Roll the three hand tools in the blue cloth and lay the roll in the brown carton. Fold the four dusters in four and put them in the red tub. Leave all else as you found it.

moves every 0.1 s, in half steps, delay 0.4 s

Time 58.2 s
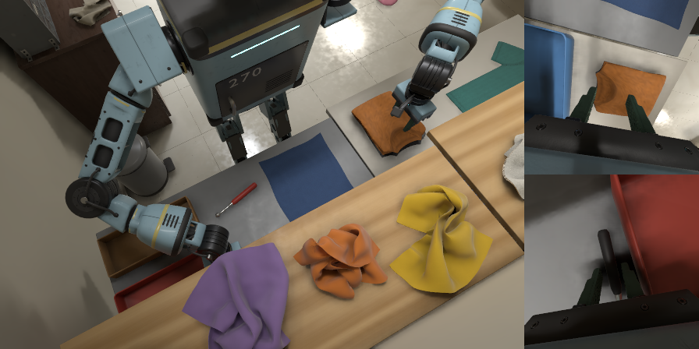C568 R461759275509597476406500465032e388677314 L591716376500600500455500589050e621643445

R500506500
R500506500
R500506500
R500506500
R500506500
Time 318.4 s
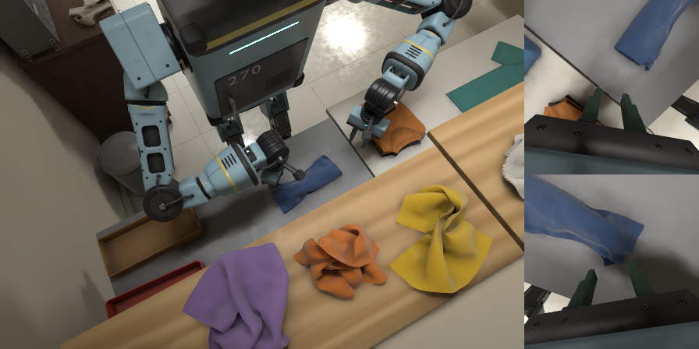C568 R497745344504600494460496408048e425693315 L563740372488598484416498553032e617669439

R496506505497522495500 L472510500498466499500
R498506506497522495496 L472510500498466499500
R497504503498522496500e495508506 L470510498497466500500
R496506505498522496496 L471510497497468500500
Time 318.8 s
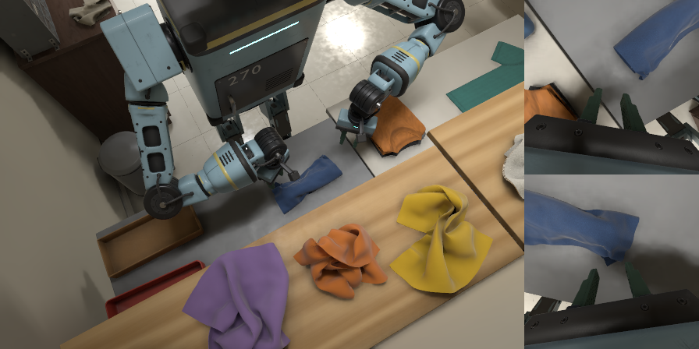C568 R497746345505599491445495417040e424696317 L556742373494599485405499530032e614675435

R497506503497522495500 L473512498498468499500
R499506504497522495500 L473512498498466499500
R498506506498522493500 L473512495498466499500
R499506504498522493500 L471512494498466499500
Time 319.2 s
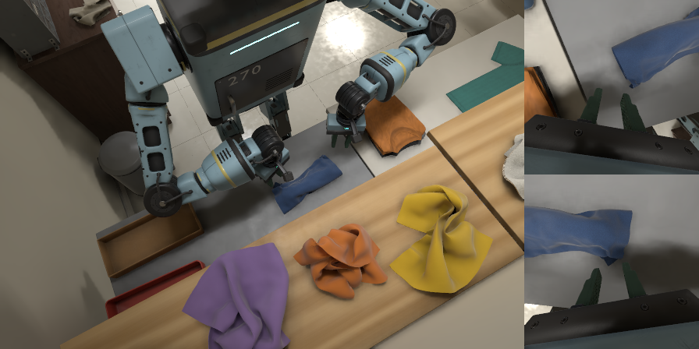C568 R496747346507599488431496428032e422699319 L550745372499598483400500504032e611682431

R497508503498522496500 L471512494496466499500
R499508502498522496500 L472514492496466499500e469532481
R497508503498520496500 L475514492498468499500
R499504502497512497500 L485508496500482500500
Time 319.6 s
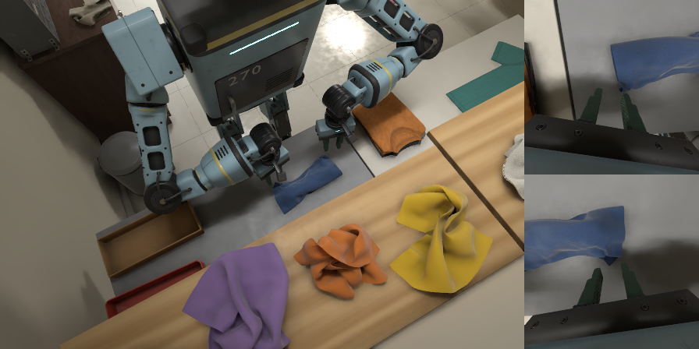C568 R495748347509599485421498439032e421702322 L545747372503598482402500482032e605690427

L494502500500494500500
hold
hold
R501514498 L498514496
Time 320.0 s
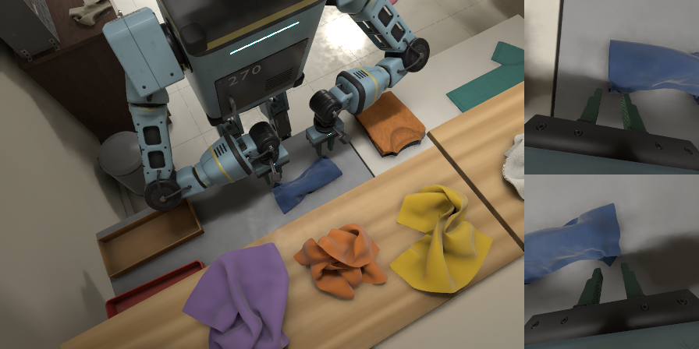C568 R495750347509598483412500453032e419704326 L539750370509598482410500457032e598698423

R504528495 L496528492
R504534495 L495534493
R504530495e497500500 L497530495
R501518498 L498518496
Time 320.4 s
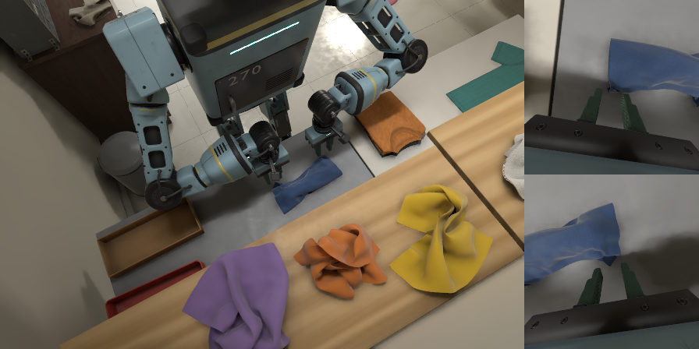C568 R495750347509598481411500454032e420705326 L538751370510598482411500454032e597698423

hold
hold
hold
R500502500 L502502501
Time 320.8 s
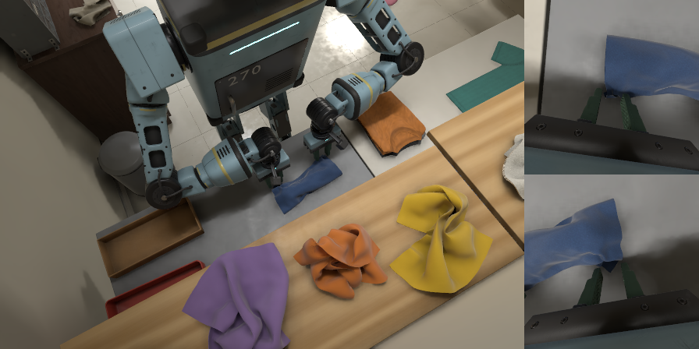C568 R496757347509598481411500454032e419705327 L537757369510598482411500454032e595700423

R500506500 L500506500
R500510500 L500508500
R500510500 L499508502
R500510500 L499508502
R500510500 L500508500
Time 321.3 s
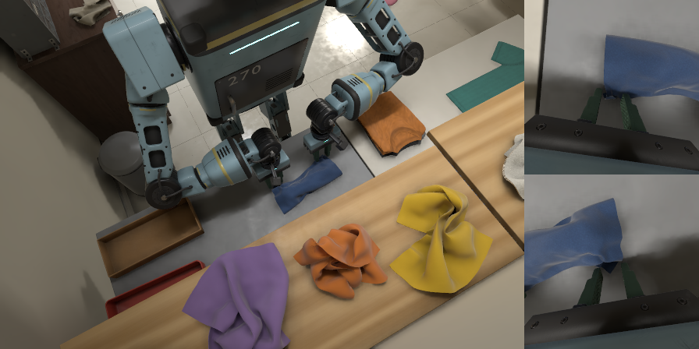C568 R496758347509598482411500454032e419705327 L537758369510598482411500455032e595701423

R500508500 L500506500
hold
R500500500 L500500500
hold
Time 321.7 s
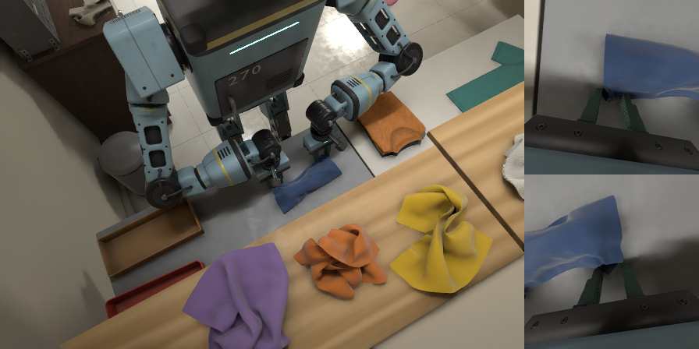C568 R496760346509598482411500454032e419706327 L537760369510598482411500454032e594701424

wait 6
R500502500
L500502500
R500504500
L500504500
hold
hold
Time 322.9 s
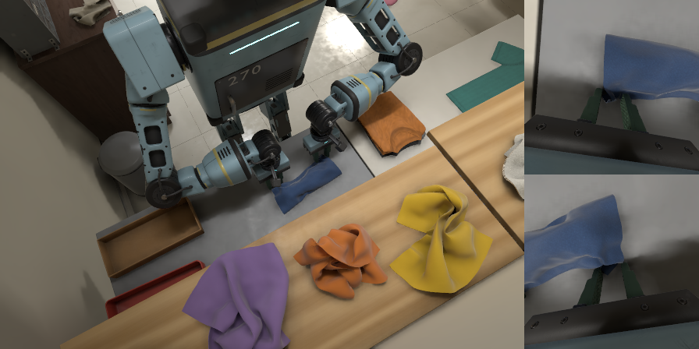C568 R496760347509598482411500454032e419706328 L537760369510598482411500454032e594701424

hold
R500502500 L500502500
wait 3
R500502500500500500496 L500502500500500500496
hold
R500504500500500500496 L501504498500500500496
R498504499500500500496
R498502499 L502502501500500500496
R498502499500500500496
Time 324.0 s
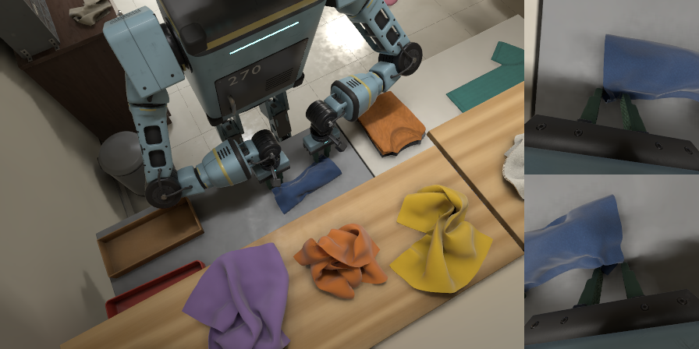C568 R496760347509598482411500454032e419706328 L537760369509598482411500455032e594701424

L500502500500500500496
R500502500500500500496
L500504500500500500496
R503502500500500500496
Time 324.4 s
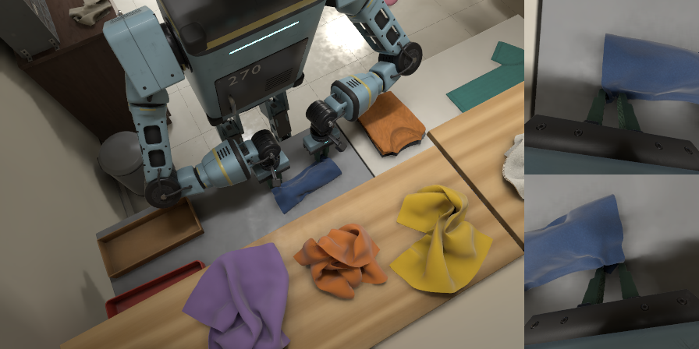C568 R496760347510598482411501454023e418706328 L537760369509598482411500455021e594701424

L500502500500500500496
R501502498500500500497
L501502498500500500497
R500502500500500500497
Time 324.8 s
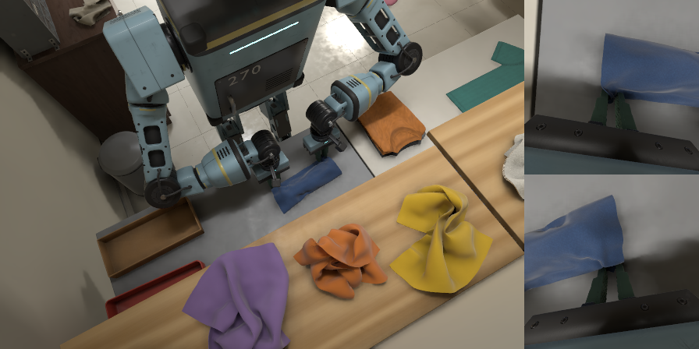C568 R496760346510598482411500454016e418706328 L537760369509598481411500455014e594701424

L501502498500500500497
hold
R498504499
L501502498500500500505
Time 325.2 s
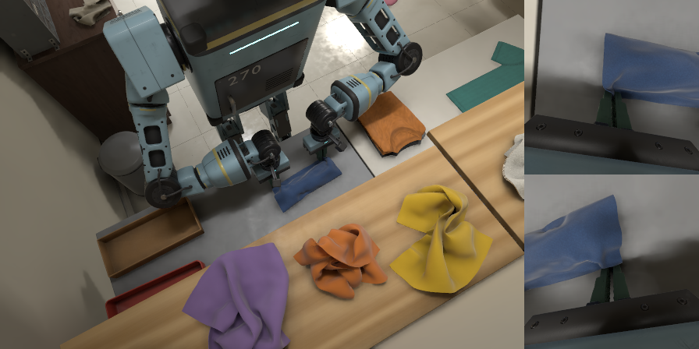C568 R496760347510598482411500454007e418706328 L537760369509598481411500455004e594701424

hold
R498502499
hold
hold
